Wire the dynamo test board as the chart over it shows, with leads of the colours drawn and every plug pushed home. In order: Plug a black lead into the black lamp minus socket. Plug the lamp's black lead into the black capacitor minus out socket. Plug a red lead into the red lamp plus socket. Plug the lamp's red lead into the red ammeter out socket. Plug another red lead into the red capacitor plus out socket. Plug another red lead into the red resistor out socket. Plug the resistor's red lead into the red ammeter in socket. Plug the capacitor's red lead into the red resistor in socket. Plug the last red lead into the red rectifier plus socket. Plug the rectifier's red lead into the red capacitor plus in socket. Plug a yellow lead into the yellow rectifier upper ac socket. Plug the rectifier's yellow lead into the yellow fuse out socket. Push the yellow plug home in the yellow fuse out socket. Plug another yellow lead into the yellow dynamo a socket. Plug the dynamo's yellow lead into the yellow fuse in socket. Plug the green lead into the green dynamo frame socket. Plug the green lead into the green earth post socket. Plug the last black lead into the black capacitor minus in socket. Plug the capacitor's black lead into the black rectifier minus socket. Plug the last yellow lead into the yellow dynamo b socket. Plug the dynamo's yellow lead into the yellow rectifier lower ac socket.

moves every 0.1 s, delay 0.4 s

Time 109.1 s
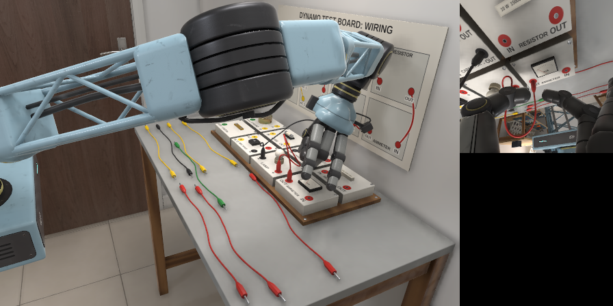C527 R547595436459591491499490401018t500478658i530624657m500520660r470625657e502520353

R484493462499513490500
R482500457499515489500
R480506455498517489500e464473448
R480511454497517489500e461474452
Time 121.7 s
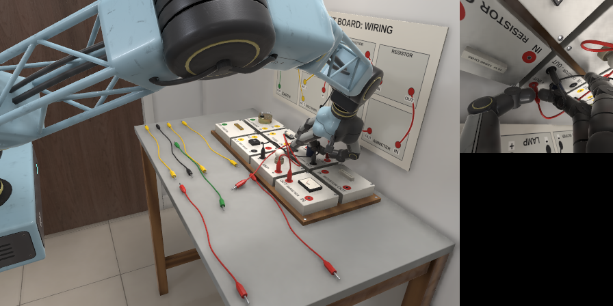C527 R568605463502588547412480542003t500486658i530595676m500513662r470594676e495505347

hold
hold
hold
R500506500
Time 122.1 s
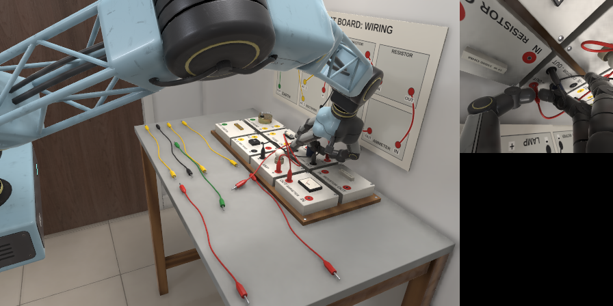C527 R568605463502588548412480542003t500486658i530595676m500513662r470594676e495506346

R500508500
R500509500
R500510500
R499509500
R498508500t500522486m500460465
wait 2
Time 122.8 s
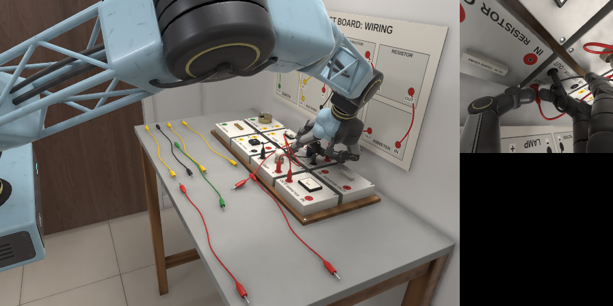C527 R568606463503588548412480542002t500487656i530595676m500513663r470594676e496506346

hold
hold
hold
hold
R499508500
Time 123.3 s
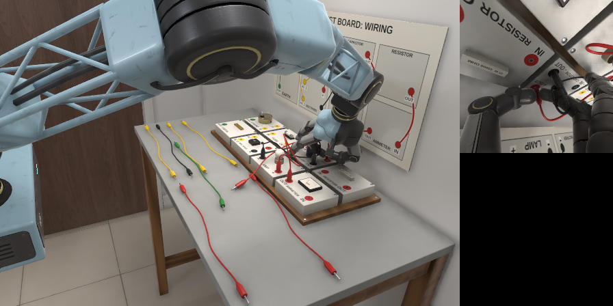C527 R568607463503588548412480542002t500488656i530595676m500514664r470594676e496507346

R499509500
R499510500
hold
R499510500
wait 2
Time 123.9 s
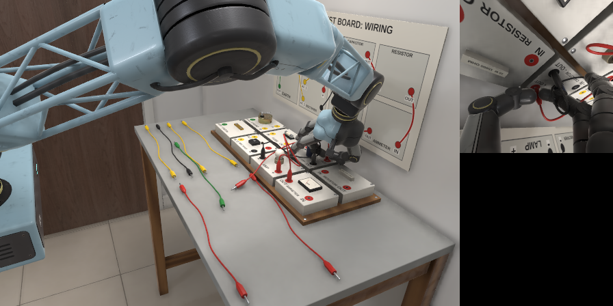C527 R568607463503588548412479542002t500488656i530595676m500514664r470594676e496507346

hold
hold
hold
R499508500t500521487m500460467r500501500
R499506500t500513492i500509496m500470476r500509496
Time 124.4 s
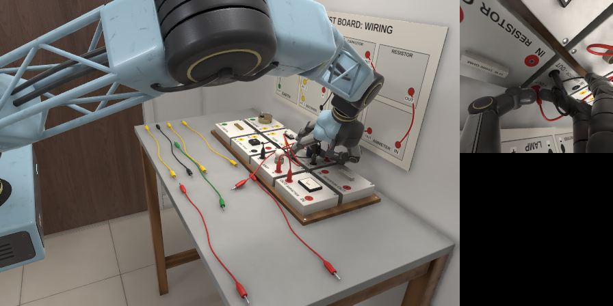C527 R568607463502588548412479542002t500488656i530595676m500514664r470594676e496507346

Rt500500499i500520489m500490490r500520489
R499505500t500492502i500523486m500504496r500526483
Rt500490503i500519487m500506497r500522485
Rt500490503i500514489m500507499
R500500500t500495501m500505500r500506495
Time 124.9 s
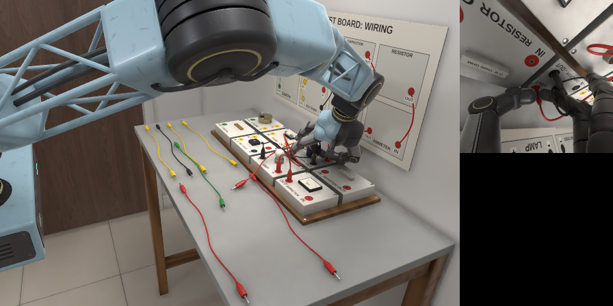C527 R568607463502588548412479542002t500488656i530599674m500514664r470599674e496507346

Rm500501500
Rt500501500i500501499
Rr500503497
hold
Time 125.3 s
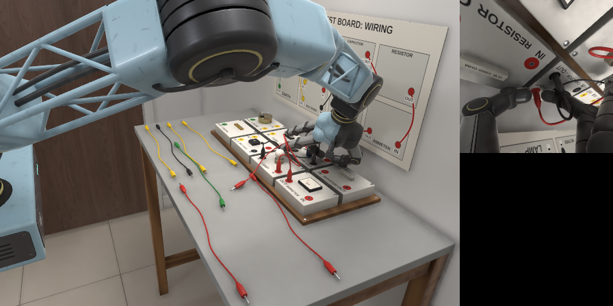C527 R568609463502588548412480542014t500480658i530621660m500518660r470623658e496507346

R500499500
R500494501499500498500
R499489502498500495500
R498486503497500494500
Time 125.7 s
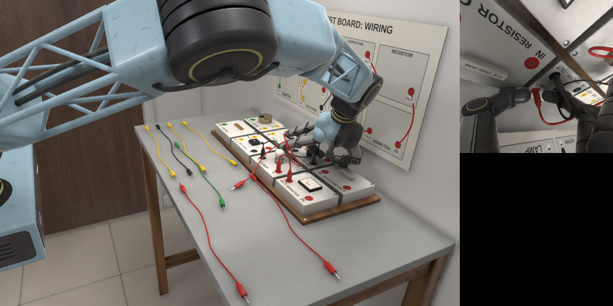C527 R568609463502588547412480542017t500479658i530624657m500519660r470622660e496507347

R499487503497500494500
R500492502498500496500
hold
hold
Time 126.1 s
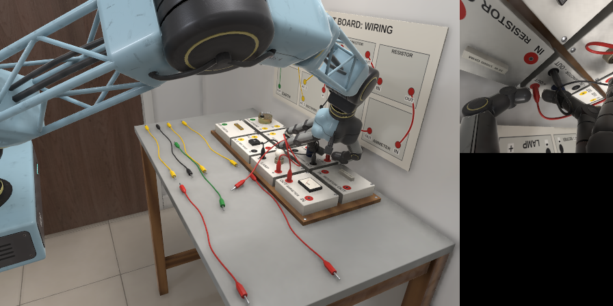C527 R568606463506589546411485542016t500479658i530624657m500519660r470622659e495504348

hold
Rt500501500m500499500r500502498
Rt500505500m500495500
hold
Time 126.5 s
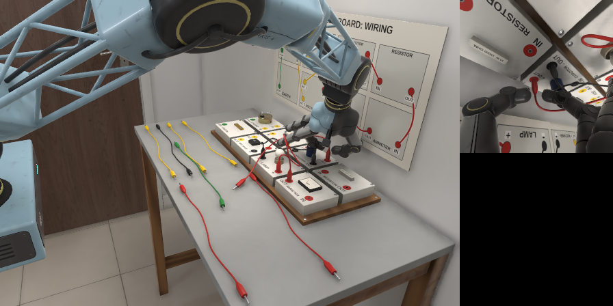C527 R568603464511589544410490543016t500479658i530624657m500519660r470622659e492498350

Rm500495500
Rt500504500m500495500
Rt500504500m500495500
Rm500495500
Rt500504500m500495500
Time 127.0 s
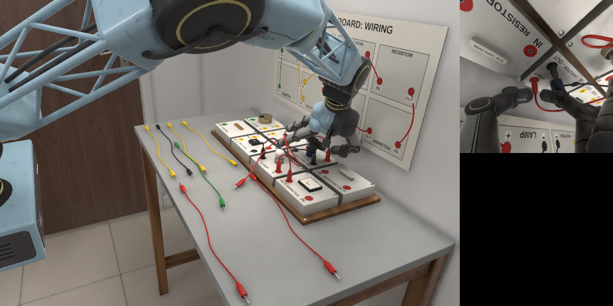C527 R568603464510589544410490543009t500483658i530624657m500515660r470621660e492498350

Rt500499499m500495500
Rt500504497m500494496
Rt500513491i500495505m500479486r500499500
Rt500522485i500493506m500469475r500496503
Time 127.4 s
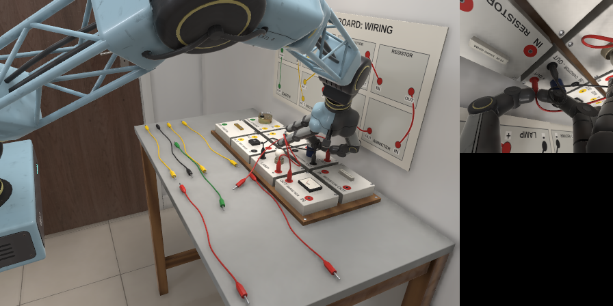C527 R568603464510589544410490543001t500486658i530624657m500511660r470621660e492498350

Rt500524483i500493506m500465470r500493505
Rt500524482i500492506r500494504
Rt500525482i500492506m500464469r500496503
Ri500492506
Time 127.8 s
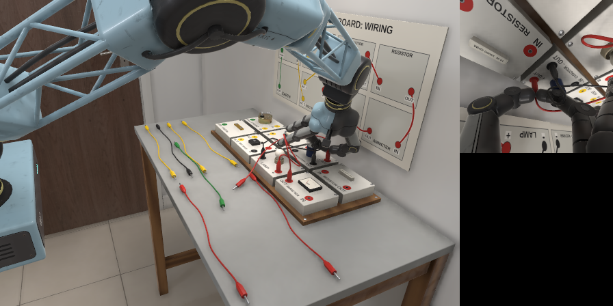C527 R568603464510589544410490543000t500486658i530622659m500509660r470619662e492498350

Ri500492505r500501499
Rt500525481i500492505m500463468
R500503500
R500504500i500493504
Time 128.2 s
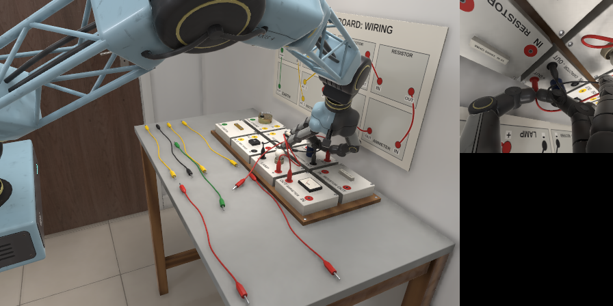C527 R568603464511589544410490543000t500487659i530613666m500509661r470607671e492498350

R500505500
R500506501
Ri500496502r500505497
R499506500
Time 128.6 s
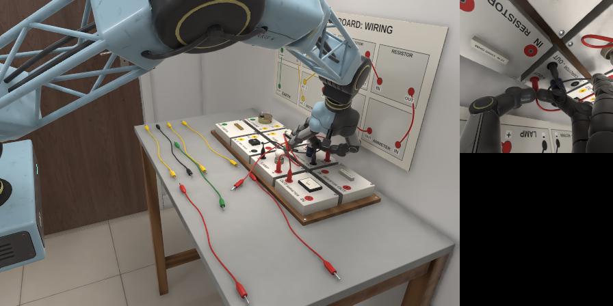C527 R568603464511589544410490543000t500487659i530605672m500510661r470604673e492498350

hold
hold
Ri500498501
hold
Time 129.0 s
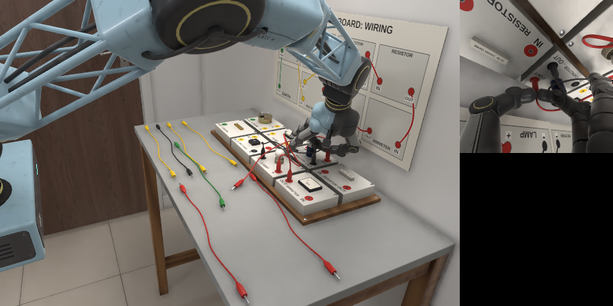C527 R568603464511589544410490543000t500487659i530599675m500510661r470604673e493498350

hold
R500507501
R500509501
R500510500
R500511500
hold
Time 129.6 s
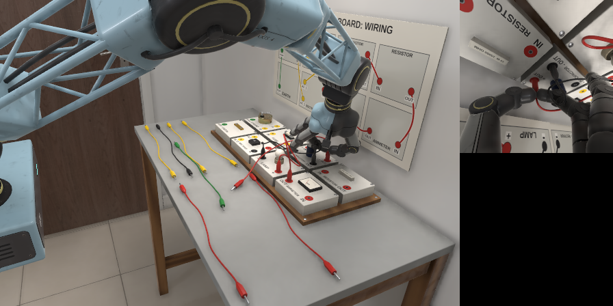C527 R568603464511589544410490543000t500487659i530597676m500510661r470608670e492498350

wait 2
R499509500t500522484i500502499m500465472r500501499
R499507501t500511491i500513492m500481485r500505496
R499506501t500497498i500517490m500501496r500509493
R500505501t500492500i500522485m500509499r500518485
Rt500491500i500516489m500511500r500518486
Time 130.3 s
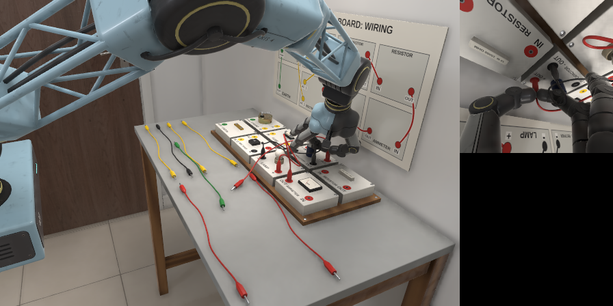C527 R568603464511589544410490543000t500487659i530597676m500510661r470608670e493499350

R500501500t500492501i500513490
Rt500496500m500504501
Rt500499500
Rm500499500r500502498
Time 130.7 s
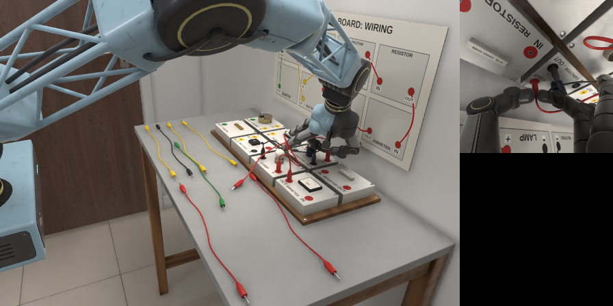C527 R568604464510589544410490543006t500484657i530615665m500513659r470614666e493499350

R499498499
R497489494
R494478488r500502498
R492462484
R491452484
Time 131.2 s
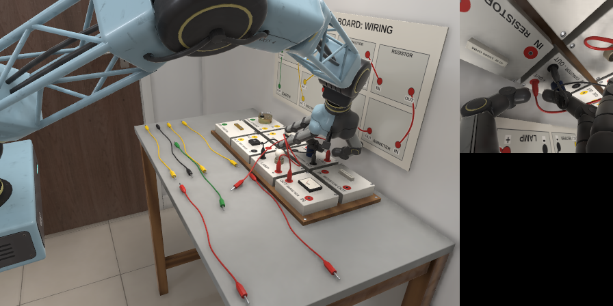C527 R568604464510589544410490543018t500478658i530624658m500520660r470624658e493499350

R491452488499500501500
R488460493497501502500
R477474498492503504500
R462486498487505507500
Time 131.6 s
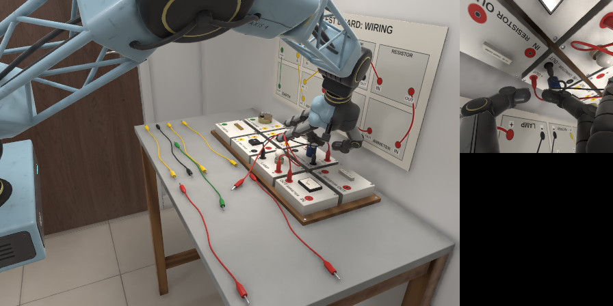C527 R566595459511589544410490543017t500478658i530624658m500519660r470623659e488493346

R448494498482506509500
R440498497479507511500
R437500496478508513500
R437502497479508514500
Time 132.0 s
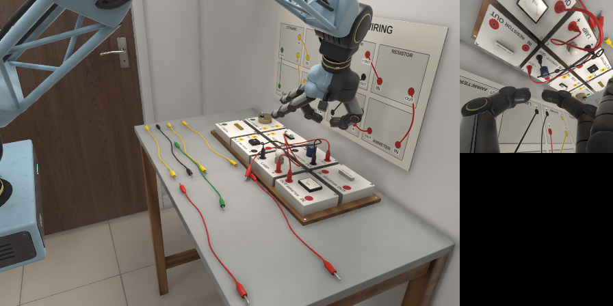C527 R559578455509592539411490545017t500478658i530624658m500519660r470623659e480481345

R443510497481508514500
R450521497484507512500
R463539498487505510500
R474553498491503508500
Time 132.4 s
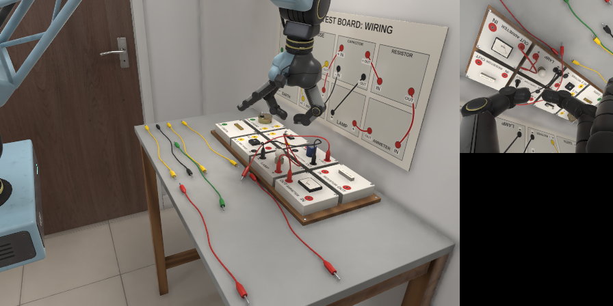C527 R534577453498599511418492557017t500478658i530624658m500519660r470623659e470468359

R487559500
R494556499498501502500
R498543500
R500529500
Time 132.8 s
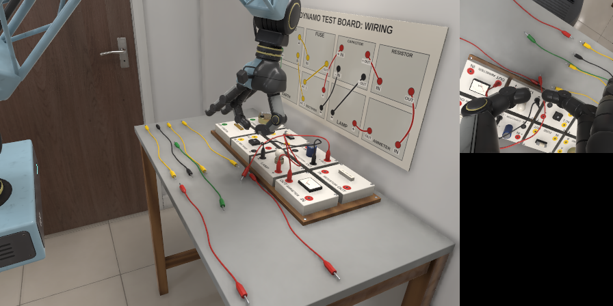C527 R514583451483598491425493566017t500478658i530624658m500519660r470623659e471467370

R499514500
hold
hold
hold
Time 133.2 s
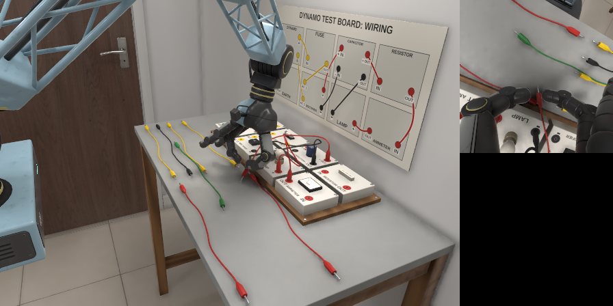C527 R509609451476596485428493569017t500478658i530624658m500519660r470623659e481478376

R500487499
R501472500
R500455500e483480490
R500445500e478476489
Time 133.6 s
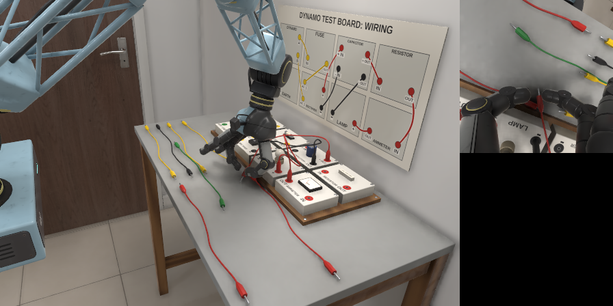C527 R509613451477596485428493569017t500478658i530624658m500519660r470623659e482480377

R501442499500499500500e477476491
R501446497
R506461488500495501500
R512476476500490501500
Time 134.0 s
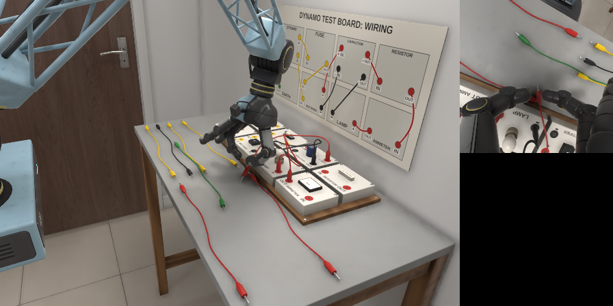C527 R509602451477596486427493568017t500478658i530624658m500519660r470623659e478474374

R520489460499483501500
R526497449499478500500
R528505444500476500500e500504469
R529511443500476500500e502507467
